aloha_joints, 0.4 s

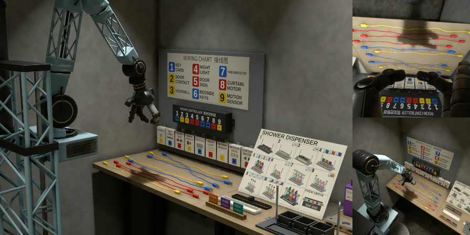R joints 13 5 11 139 -6 17 -83, 540 -21 272, 31 -2 -95, 7 100 0, 24, tips 0 -25 158, 30 118 163, 0 22 160, -30 125 157. Torso joints 511. Base. Camera -884 -1632 700, 69 70 -18, 71 -70 0
[0.221, 0.095, 0.191, 2.425, -0.102, 0.305, -1.442, 0.15, 0.000, -0.025, 0.158, 0.030, 0.118, 0.163, 0.000, 0.022, 0.160, -0.030, 0.125, 0.157, 0.511, 0.000, 0.000, 0.000]

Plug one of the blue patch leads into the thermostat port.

[0.221, 0.114, 0.203, 2.418, -0.096, 0.293, -1.471, 0.16, 0.000, -0.025, 0.158, 0.030, 0.124, 0.157, 0.000, 0.022, 0.160, -0.030, 0.125, 0.157, 0.511, 0.000, 0.000, 0.000]
